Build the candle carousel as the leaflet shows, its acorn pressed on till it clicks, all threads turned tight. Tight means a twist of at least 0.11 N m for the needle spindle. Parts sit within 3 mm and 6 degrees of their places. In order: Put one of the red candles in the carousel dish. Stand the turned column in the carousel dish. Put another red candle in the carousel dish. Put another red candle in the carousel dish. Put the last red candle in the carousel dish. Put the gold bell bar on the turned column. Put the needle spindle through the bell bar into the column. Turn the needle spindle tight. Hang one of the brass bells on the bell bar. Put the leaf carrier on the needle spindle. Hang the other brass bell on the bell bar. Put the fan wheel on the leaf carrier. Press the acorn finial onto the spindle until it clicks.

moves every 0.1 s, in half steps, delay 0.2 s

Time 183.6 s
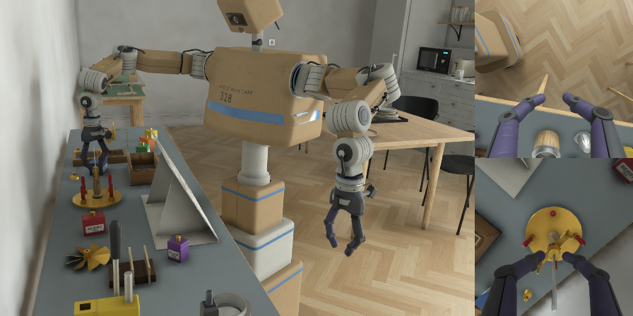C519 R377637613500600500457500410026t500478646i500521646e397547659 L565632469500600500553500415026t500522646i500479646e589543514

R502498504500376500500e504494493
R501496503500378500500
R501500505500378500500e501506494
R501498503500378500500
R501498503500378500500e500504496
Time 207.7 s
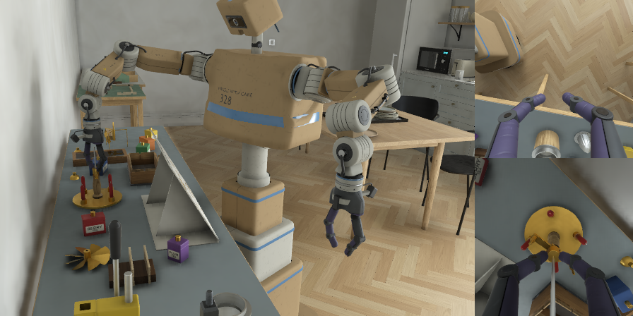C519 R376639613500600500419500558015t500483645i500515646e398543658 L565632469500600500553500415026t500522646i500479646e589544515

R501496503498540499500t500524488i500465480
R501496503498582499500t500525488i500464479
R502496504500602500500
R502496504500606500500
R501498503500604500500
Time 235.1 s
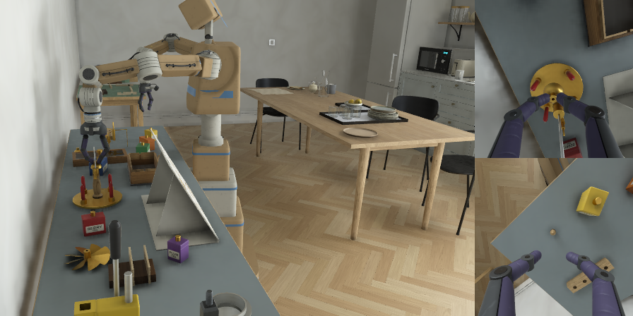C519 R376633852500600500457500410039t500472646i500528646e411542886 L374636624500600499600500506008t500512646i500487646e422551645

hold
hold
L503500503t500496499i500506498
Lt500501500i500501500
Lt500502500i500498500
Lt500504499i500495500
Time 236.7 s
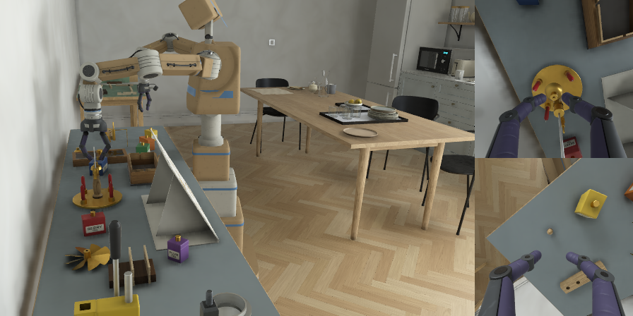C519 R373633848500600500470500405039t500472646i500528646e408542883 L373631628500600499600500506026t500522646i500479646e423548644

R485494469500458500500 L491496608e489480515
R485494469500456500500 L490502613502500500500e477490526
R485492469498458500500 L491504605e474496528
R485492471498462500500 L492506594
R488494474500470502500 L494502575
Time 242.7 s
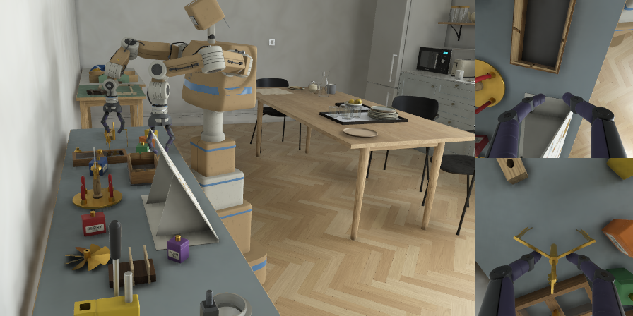C519 R348649780500600501599500488039t500472646i500528646e364549823 L430632651500600500586500552027t500522646i500478646e479544660

hold
Rt500505500i500496500
hold
Rt500505500i500496500
R501498502t500505500i500496500
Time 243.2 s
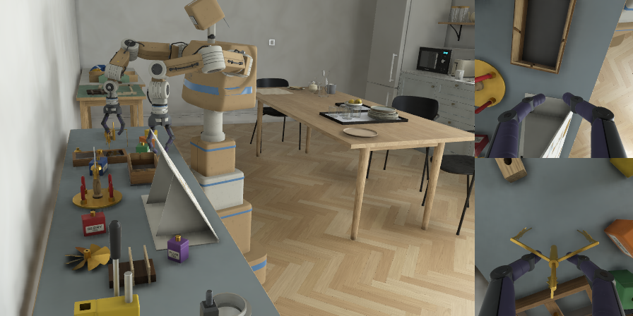C519 R348650780500600501599500488033t500475646i500525646e364549823 L430632651500600500586500552027t500522646i500478646e479544661

Rt500505500i500496500
Rt500505500i500496500
Rt500505500i500496500
Rt500505500i500496500
Rt500505500i500496500
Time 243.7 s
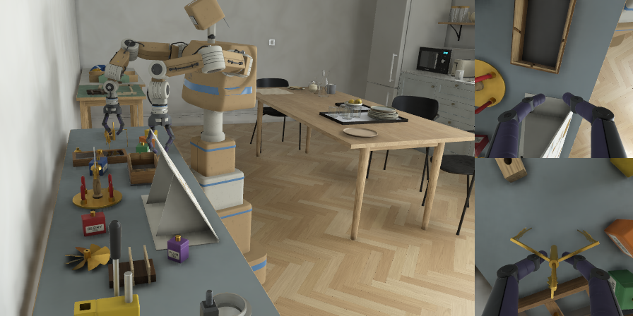C519 R348650780500600501599500488021t500482646i500520646e364549823 L430632651500600500586500552027t500522646i500478646e479544661

Rt500505500i500496500
Rt500505500i500496500
Rt500505500i500496500
Rt500501499i500499499
Rt500504498i500494498
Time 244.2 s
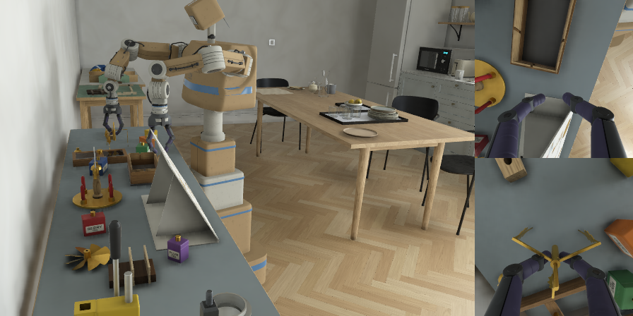C519 R348650780500600501599500488011t500488646i500516647e364549823 L430632651500600500586500552027t500522646i500478646e479544661

Rt500507496i500489495
Ri500489496
Rt500507497i500489496
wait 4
R502496501
hold
hold
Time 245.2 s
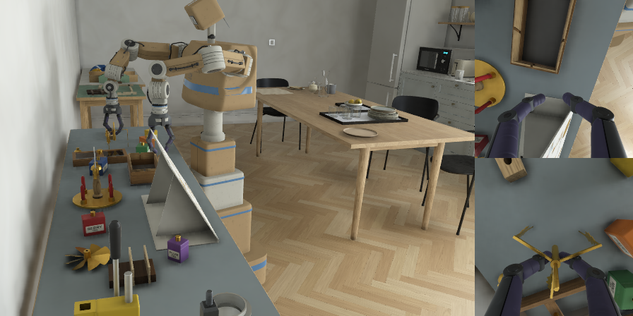C519 R348650780500600501599500488008t500489645i500514646e364549823 L430632651500600500586500552027t500522646i500478646e479544660

hold
R501478504 L507500498500506500500
R500456508498502499500 L510504492500514500500
R494432523498512499500 L513508489500524500500
R485418539501522498500 L516514488500532500500
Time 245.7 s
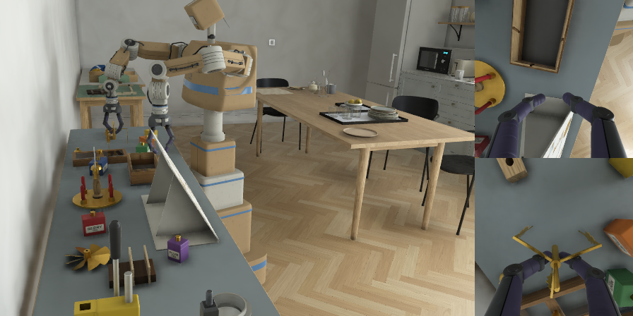C519 R348646780500600500599500487008t500489645i500514646e364547824 L430633650500600500588500548027t500522646i500478646e480544660

R477410554501532498500 L516516488499536502500
R473412563500536500500 L516516488499536502500
R474422565500534500500 L516514488500534500500
R475440562502528499500 L513512489500528500500
R481460549502520499500 L511508491500520500500
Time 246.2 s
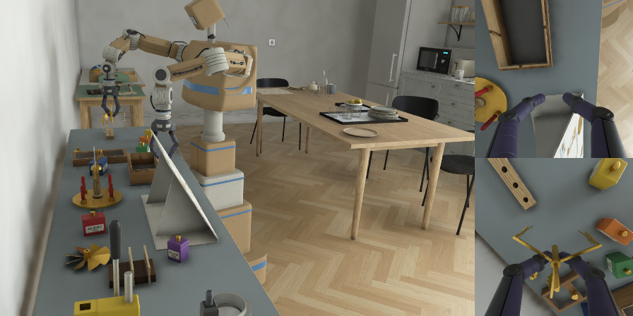C519 R342625793500600499593500462008t500489645i500514646e363535840 L434637646500600500598500519027t500522646i500478646e482546659

R487478534500512500500 L510504492500514500500
R493490519500506500500
L504498501
hold
hold
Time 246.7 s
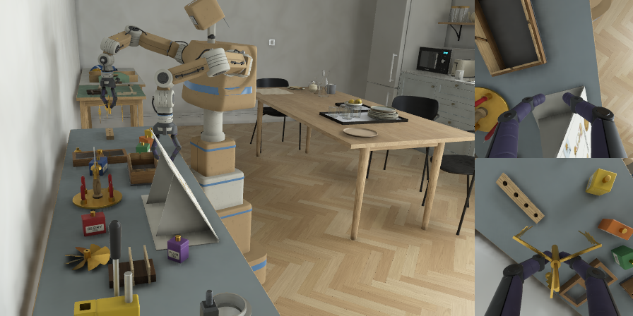C519 R338620800500600499588500453008t500489645i500514646e364533846 L436639644500600500600500508027t500522646i500478646e483547659

hold
hold
L505498504
hold
hold
L502496501
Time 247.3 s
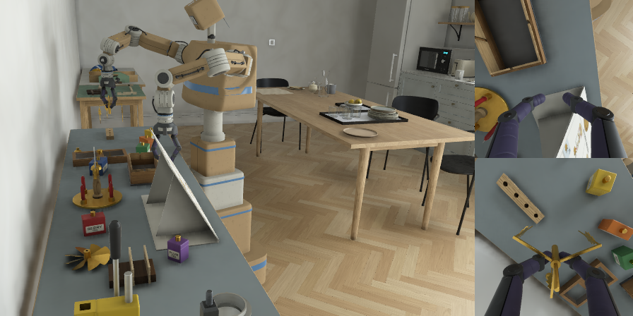C519 R338620800500600500588500453008t500489645i500514646e364533845 L436639644500600500600500508027t500522646i500478646e483547659

hold
hold
R503496503 B500500496
B501499488
B502498478
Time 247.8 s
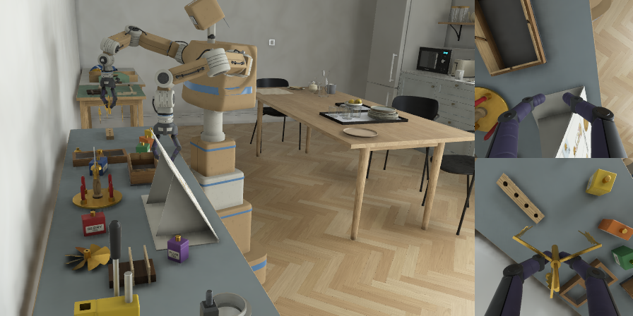C519 R338620801500600500588500452008t500489645i500514646e364533846 L435639644500600500600500508027t500522646i500478646e483547659

B502498468
B502498459
B503498451
B504497442
B505496435
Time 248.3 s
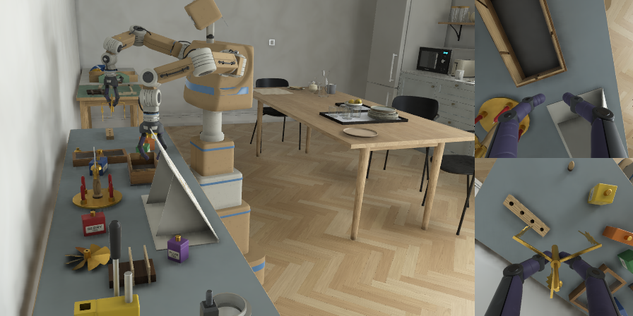C519 R339620815500600500582500443008t500489645i500514646e368533856 L419639649500600500600500497027t500522646i500478646e470547659

B505496431
B505496424
B505495421
B506495417
B506495416
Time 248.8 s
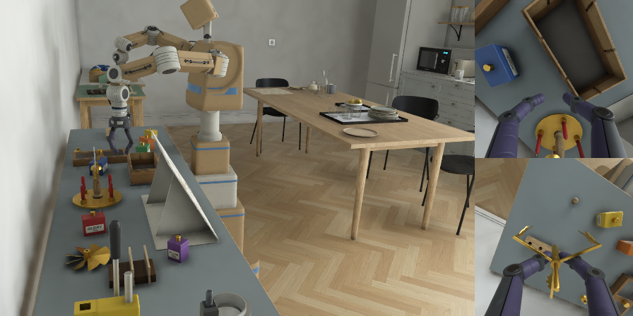C519 R348620852500600500564500423008t500489645i500514646e389533885 L379639671500600500595500470027t500522646i500478646e429547667

B505495414
B505495416
B506495418
B506495420
B505496424
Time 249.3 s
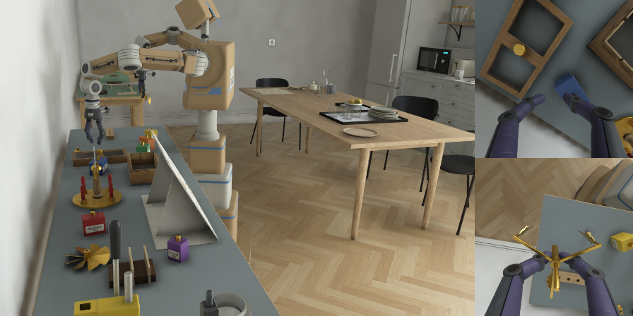C519 R367620886500600500540500408008t500489645i500514646e412533904 L347639703501600500583500445027t500522646i500478646e397547682

B504496429
B504496435
B504497441
B503497449
B503497457
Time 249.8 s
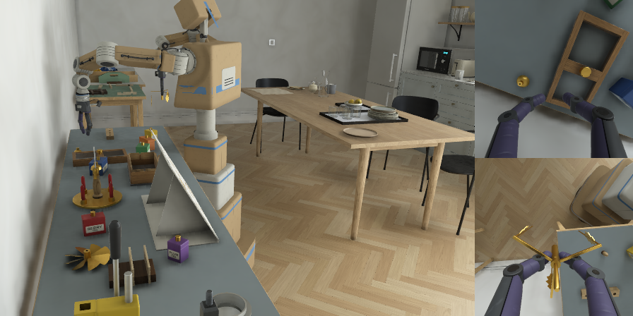C519 R392620911500600500515500401008t500489645i500514646e441533918 L326639739501600500567500425027t500522646i500478646e368547708

B503498466
B502499476
B501499485
hold
hold
